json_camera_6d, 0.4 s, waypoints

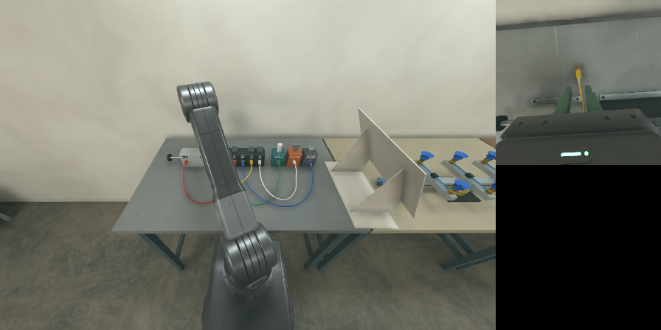R -218 -164 1002, 0 58 81, 100 -1 1, 26. Base. Head 0 45. Camera 708, 0 -71 -71
{"arm": {"position": [-0.218, -0.164, 1.002], "rotation": [-0.018, -0.812, 0.583, 1.000, -0.014, 0.011], "gripper": 0.026}, "base": [0.000, 0.000, 0.000], "head": [0.001, 0.782]}

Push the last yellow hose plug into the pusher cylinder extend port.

{"arm": {"position": [-0.218, -0.149, 1.051], "rotation": [-0.025, -0.817, 0.576, 1.000, -0.020, 0.016], "gripper": 0.026}, "base": [0.000, 0.000, 0.000], "head": [0.001, 0.782]}
